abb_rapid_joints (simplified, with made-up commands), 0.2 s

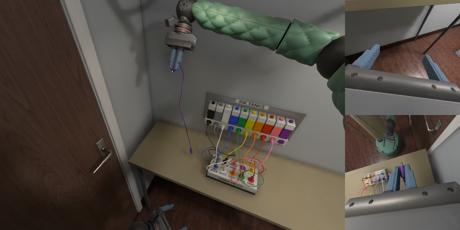R joints 96 24 -86 83 127 -99 -91, 769 25 1393, -48 22 -85, 42 91 -1, 13. L joints -23 22 -29 119 -140 34 -40, 418 -5 813, 48 -72 -50, -83 -56 0, 100. Torso joints 904. Base. Camera 148 5 1672, 76 3 -65, 4 -100 0
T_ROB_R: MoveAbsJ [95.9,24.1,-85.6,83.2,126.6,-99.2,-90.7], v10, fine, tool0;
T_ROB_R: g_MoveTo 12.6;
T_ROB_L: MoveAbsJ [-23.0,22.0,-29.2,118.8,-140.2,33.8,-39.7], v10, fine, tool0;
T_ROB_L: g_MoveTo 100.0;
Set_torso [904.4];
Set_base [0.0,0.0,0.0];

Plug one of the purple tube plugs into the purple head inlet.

T_ROB_R: MoveAbsJ [98.1,26.5,-89.1,90.5,114.6,-94.5,-89.8], v200, fine, tool0;
T_ROB_R: g_MoveTo 0.1;
T_ROB_L: MoveAbsJ [-23.0,22.0,-29.1,118.9,-140.3,34.0,-39.6], v10, fine, tool0;
Set_torso [903.2];
